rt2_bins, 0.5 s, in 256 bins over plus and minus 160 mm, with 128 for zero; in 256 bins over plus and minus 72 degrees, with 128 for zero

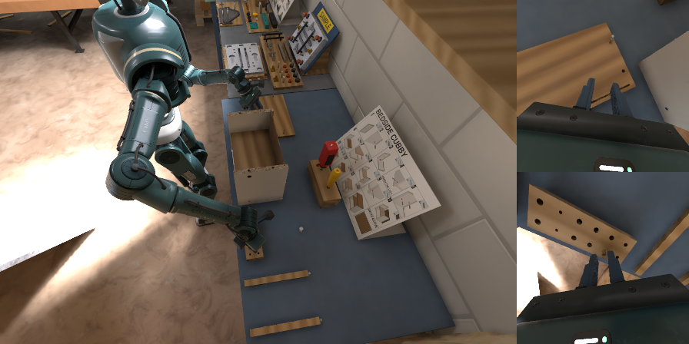R 161 -640 886, -1 -1 -100, 48 -88 0, 18. L 413 -93 904, 40 -41 -82, -73 -69 -1, 30. Base. Camera 110 -866 1712, 19 50 -85, 94 -34 1

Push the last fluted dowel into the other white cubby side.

0 129 127 118 128 128 129 213 128 128 128 128 128 128 186 128 128 128
